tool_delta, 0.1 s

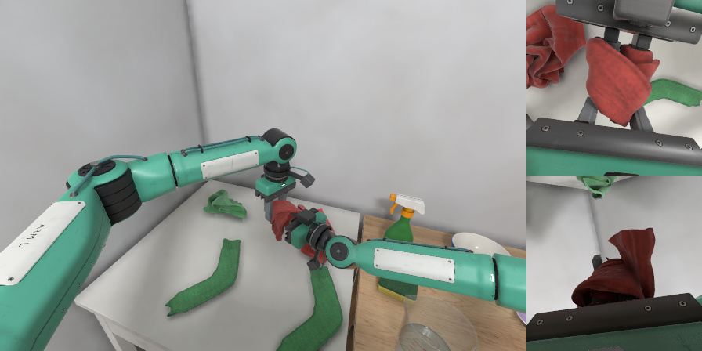R 45 436 554, -68 -1 74, -74 4 -68, 9. L 33 451 561, -1 100 0, -73 -1 -68, 39. Base. Head 12 30. Camera 1405, 0 50 86, 100 0 0

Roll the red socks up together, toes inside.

R500501498500500500501 L501499500501501500497 B500500500 E500501
